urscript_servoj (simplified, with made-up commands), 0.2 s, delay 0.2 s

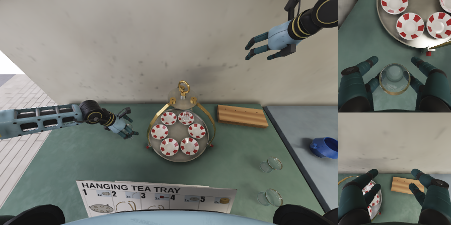R joints 134 66 -117 103 87 -67 126, 581 -330 412, 64 1 -76, 1 -100 -1, 68, tips 19 -42 131, 19 42 131, -19 40 131, -19 -40 131. L joints 93 64 -121 114 -96 39 -101, 451 194 85, 21 -37 -91, -87 -50 0, 67, tips 18 42 131, 19 -42 131, -19 -26 133, -19 27 132. Torso joints 685. Base. Head 0 52. Camera 129 0 637, 61 0 -79, 0 -100 0
right: servoj([2.3441, 1.1568, -2.0368, 1.7916, 1.5150, -1.1672, 2.2069])
right: rq_move(101)
right: set_thumb([0.019, -0.042, 0.131])
right: set_index([0.019, 0.042, 0.131])
right: set_middle([-0.019, 0.040, 0.131])
right: set_ring([-0.019, -0.040, 0.131])
left: servoj([1.6167, 1.1129, -2.1043, 1.9829, -1.6752, 0.6812, -1.7698])
left: rq_move(101)
left: set_thumb([0.018, 0.042, 0.131])
left: set_index([0.019, -0.042, 0.131])
left: set_middle([-0.019, -0.026, 0.133])
left: set_ring([-0.019, 0.027, 0.132])
set_torso([0.685])
set_base([0.000, 0.000, 0.0000])
set_head([-0.0008, 0.9090])

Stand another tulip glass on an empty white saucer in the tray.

right: servoj([2.3400, 1.1589, -2.0396, 1.7941, 1.5108, -1.1616, 2.2088])
right: rq_move(100)
right: set_middle([-0.019, 0.041, 0.131])
left: servoj([1.7195, 1.0580, -2.0304, 1.9851, -1.5897, 0.8336, -1.7931])
left: set_middle([-0.019, -0.014, 0.130])
left: set_ring([-0.019, 0.015, 0.130])
set_torso([0.687])
